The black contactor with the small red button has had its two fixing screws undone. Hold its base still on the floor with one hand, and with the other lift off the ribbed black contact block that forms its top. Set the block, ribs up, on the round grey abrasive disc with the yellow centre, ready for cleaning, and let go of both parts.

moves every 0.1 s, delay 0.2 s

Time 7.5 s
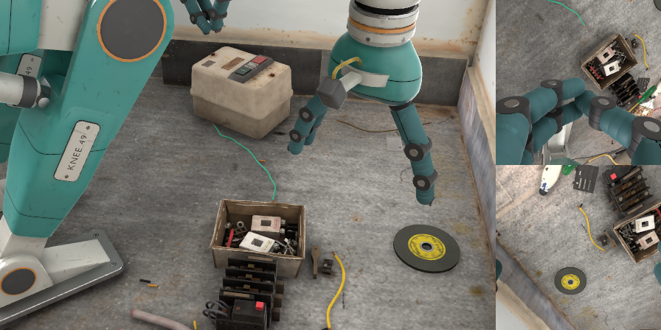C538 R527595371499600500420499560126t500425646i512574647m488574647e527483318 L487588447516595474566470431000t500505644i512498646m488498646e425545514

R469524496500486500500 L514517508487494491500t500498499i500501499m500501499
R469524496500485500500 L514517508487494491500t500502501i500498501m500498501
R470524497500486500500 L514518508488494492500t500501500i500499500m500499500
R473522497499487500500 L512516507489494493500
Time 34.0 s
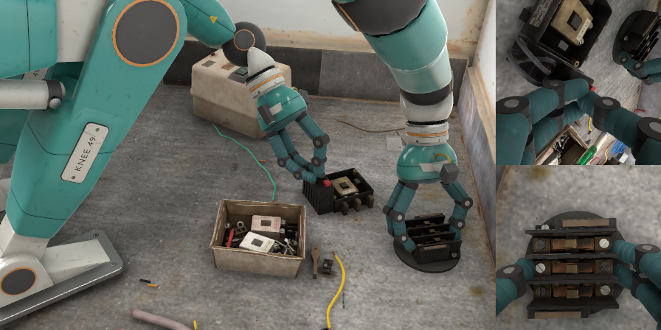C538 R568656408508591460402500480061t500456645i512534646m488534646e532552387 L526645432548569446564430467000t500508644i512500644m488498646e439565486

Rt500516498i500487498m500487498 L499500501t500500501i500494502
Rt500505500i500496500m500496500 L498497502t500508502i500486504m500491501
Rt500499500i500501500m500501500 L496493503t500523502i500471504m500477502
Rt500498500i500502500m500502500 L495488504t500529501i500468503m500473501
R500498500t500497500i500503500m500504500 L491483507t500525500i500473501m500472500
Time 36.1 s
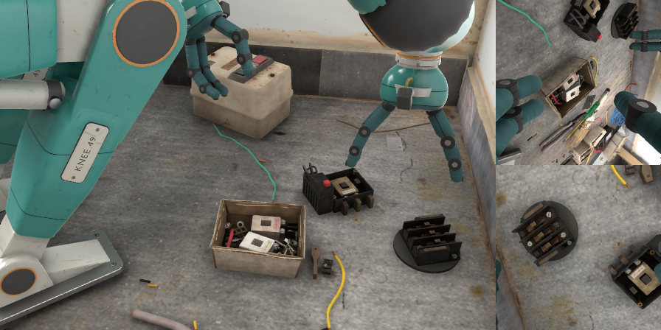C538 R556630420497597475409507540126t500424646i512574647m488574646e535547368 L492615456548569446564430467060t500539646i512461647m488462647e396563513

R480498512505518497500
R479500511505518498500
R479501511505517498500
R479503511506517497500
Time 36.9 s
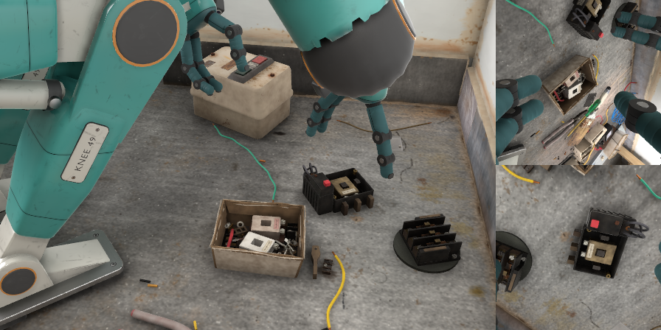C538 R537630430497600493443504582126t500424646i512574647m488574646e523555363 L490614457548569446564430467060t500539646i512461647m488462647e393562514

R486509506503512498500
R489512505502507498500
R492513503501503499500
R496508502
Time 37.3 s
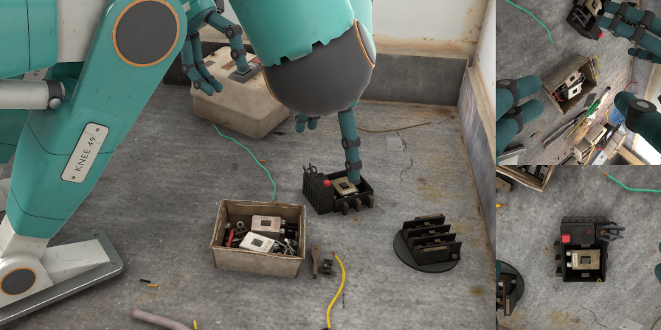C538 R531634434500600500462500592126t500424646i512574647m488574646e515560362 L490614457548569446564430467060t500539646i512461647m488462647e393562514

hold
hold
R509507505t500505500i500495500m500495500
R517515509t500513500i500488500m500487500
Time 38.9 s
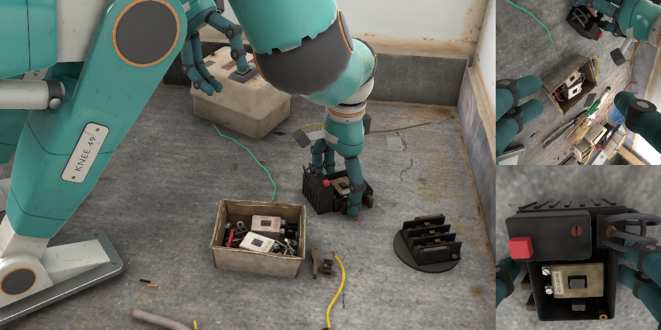C538 R537658439500600500464500593078t500441646i512536647m488536647e513563378 L490614457548569446564430467060t500539646i512461647m488462647e393562514

Rt500529499i500489497m500484497
Rt500535496i500484495m500477495
Ri500482495m500483496
Rt500529495i500476494m500479495
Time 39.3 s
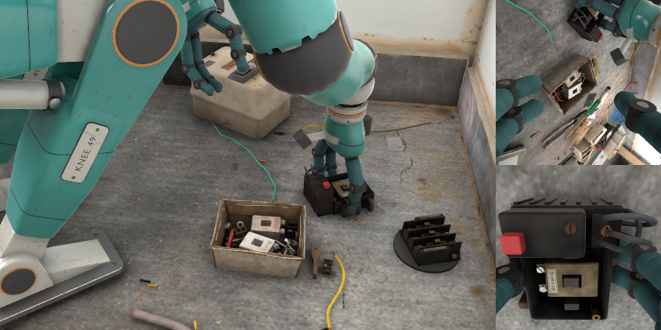C538 R537658439500600500464500593063t500452646i512533647m488531646e513563378 L490614457548569446564430467060t500539646i512461647m488462647e393562514

Rt500528495m500478495
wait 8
R499493500
R498485500
R498477499
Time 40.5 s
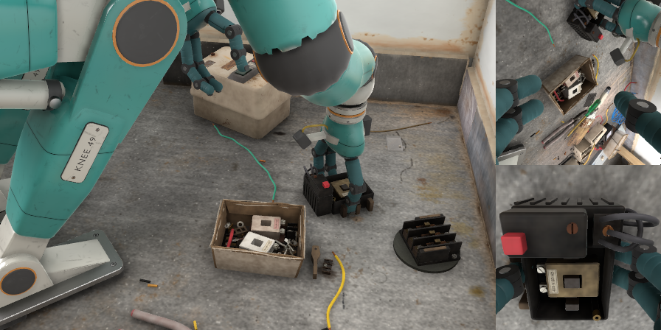C538 R537658439500600500464500593062t500452646i512532647m488531646e513563377 L490614457548569446564430467060t500539646i512461647m488462647e393562514

R496469497
R492463491500497500500
R487460486500493501500
R483465479500489501500
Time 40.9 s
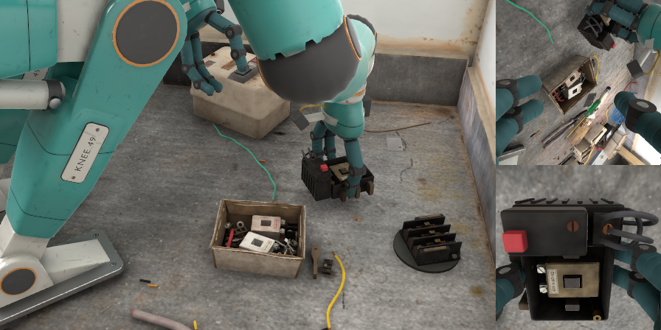C538 R535646438500600500463500593062t500452646i512532647m488531646e514562372 L490614457548569446564430467060t500539646i512461647m488462647e393562514

R482472474500484500500
R480480469499482500500
R479484467499482501500
R478488466500482501500
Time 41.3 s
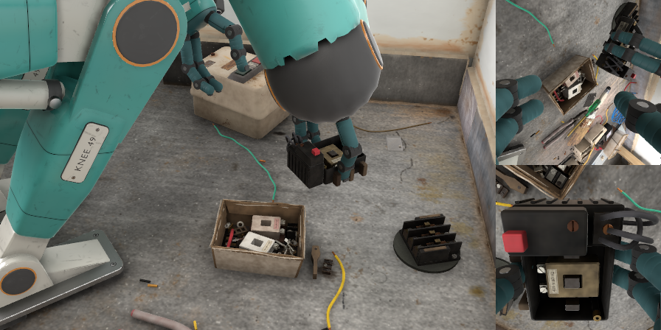C538 R528632427501600501446500584062t500452646i512532647m488531646e515558357 L490614457548569446564430467060t500539646i512461647m488462647e393562514

R479491465500482500500
R479494464500482500500
R478496463500482501500
R478498463499482501500
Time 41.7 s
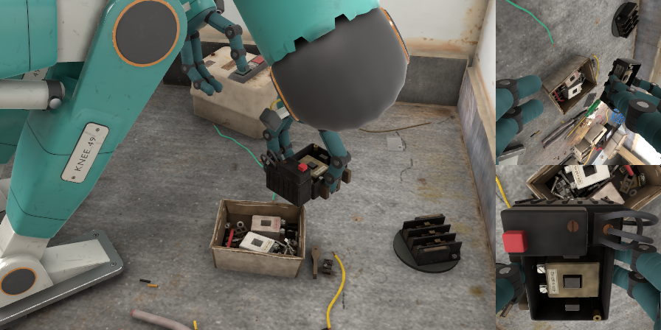C538 R518628412501600501425500566062t500452646i512532647m488531646e515549341 L490614457548569446564430467060t500539646i512461647m488462647e393562514

R479499464499482500500
R479502464500483500500
R478506464500482501500
R479511465499482501500
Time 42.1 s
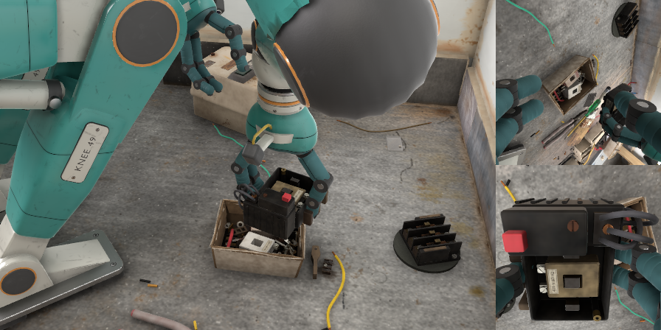C538 R509627395500600500409500542062t500452646i512532647m488531646e515539329 L490614457548569446564430467060t500539646i512461647m488462647e393562514

R481517468499483500500
R484527476500486500500
R488536483500490500500
R493538492499495500500
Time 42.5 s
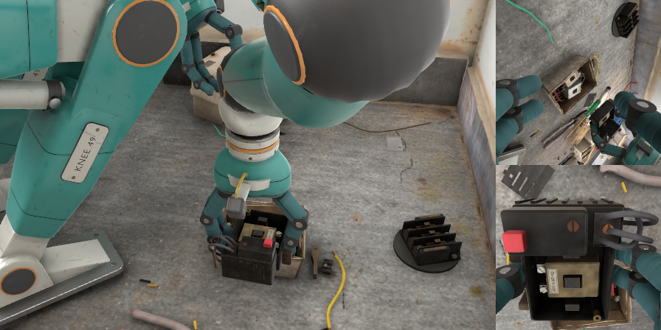C538 R500634381500600500401500517062t500452646i512532647m488531646e514531322 L490614457548569446564430467060t500539646i512461647m488462647e393562514

R497535499
R500526502500500500500
R500518502
R500509501
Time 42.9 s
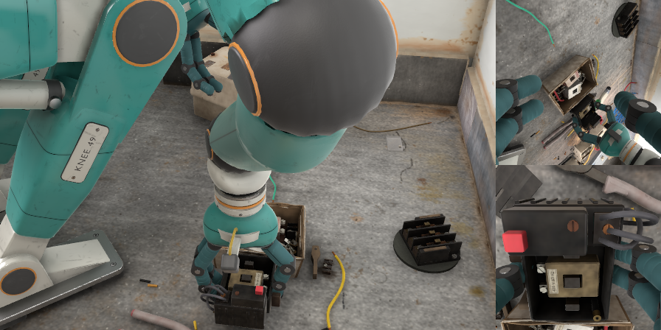C538 R497651378500600500401500510062t500452646i512532647m488531646e509539325 L490614457548569446564430467060t500539646i512461647m488462647e393562514

hold
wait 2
R500501500
R500504500
R500505500
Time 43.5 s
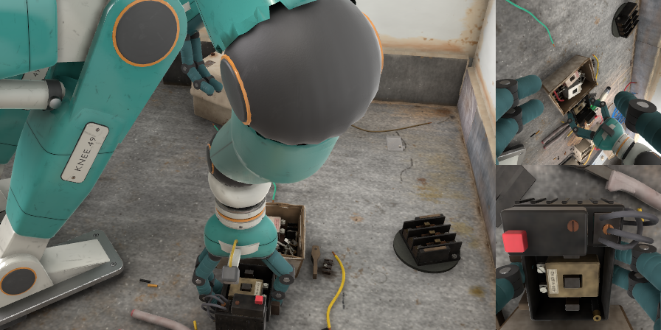C538 R497655379500600500401500511062t500452646i512532647m488531646e508542327 L490614457548569446564430467060t500539646i512461647m488462647e393562514

R500505500
R500504500
R500504500
R500505500
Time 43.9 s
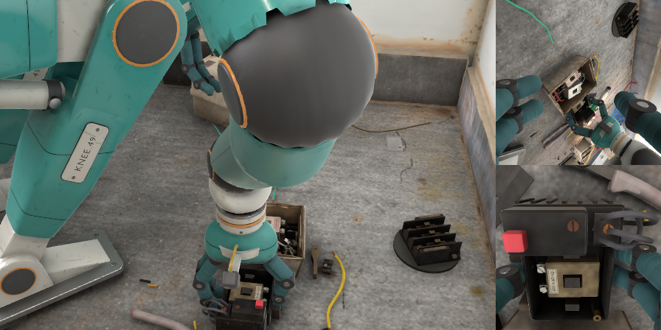C538 R497657379500600500401500511062t500452646i512532647m488531646e507543329 L490614457548569446564430467060t500539646i512461647m488462647e393562514

R500505500
R500499500
hold
hold
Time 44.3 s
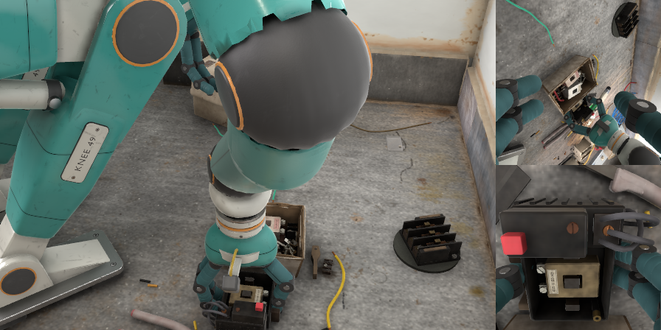C538 R497658379500600500401500511062t500452645i512532647m488531646e507544329 L490614457548569446564430467060t500539646i512461647m488462647e393562514

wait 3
Rt500519499i500485497m500486497
R500499500t500504500i500496499m500497499
R500498500t500499500i500501500m500501500
R500497500t500498500i500502500m500502500
R500495500t500497500i500503500m500503500
R501492500t500495500i500507500m500507500
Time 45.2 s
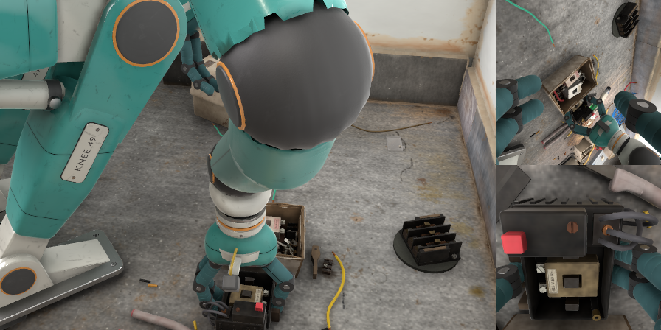C538 R497658379499600500401499511065t500451645i512533647m488532646e507544329 L490614457548569446564430467060t500539646i512461647m488462647e393562514

R501486500t500486500i500520500m500521501
R500478500t500477498i500525499m500526500
R500468499t500484499i500519500
R500461500t500497500i500510499m500510499
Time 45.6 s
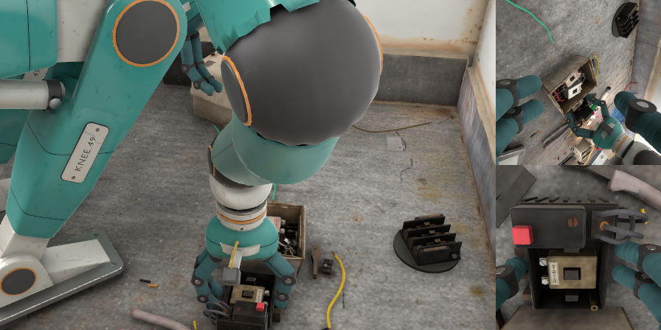C538 R498654379500600500401500511079t500445646i512541647m488540647e508542328 L490614457548569446564430467060t500539646i512461647m488462647e393562514

R499459500t500506501
R500461501t500508501
R500468500t500506500
R500475500
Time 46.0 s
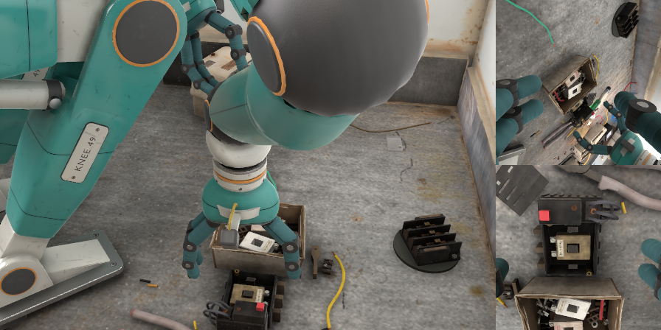C538 R497638378500600500401500511110t500433645i512560647m488560647e512533322 L490614457548569446564430467060t500539646i512461647m488462647e393562514

R500486500
hold
hold
hold
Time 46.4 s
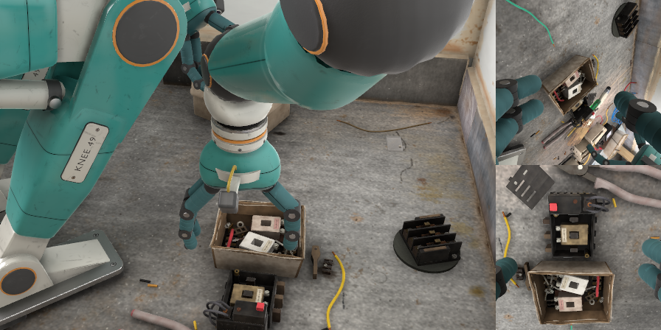C538 R497627379500600500401500511105t500439646i512561646m488560647e516526320 L490614457548569446564430467060t500539646i512461647m488462647e393562514

hold
hold
hold
hold
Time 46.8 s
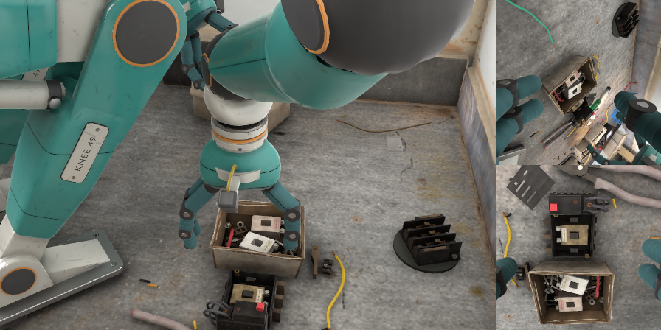C538 R497627378500600500401500511104t500439645i512561646m488560647e516526320 L490614457548569446564430467060t500539646i512461647m488462647e393562514

hold
hold
hold
hold
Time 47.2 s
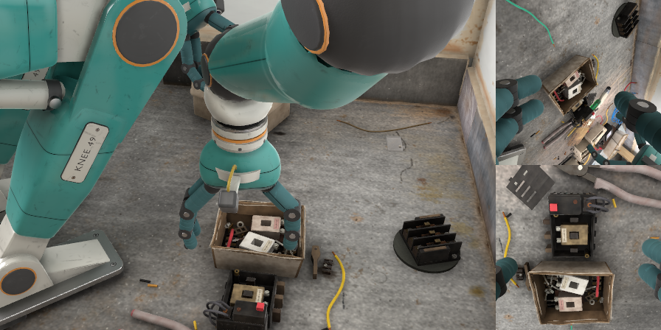C538 R497627378500600500401500511104t500439645i512561646m488560647e516526320 L490614457548569446564430467060t500539646i512461647m488462647e393562514

done
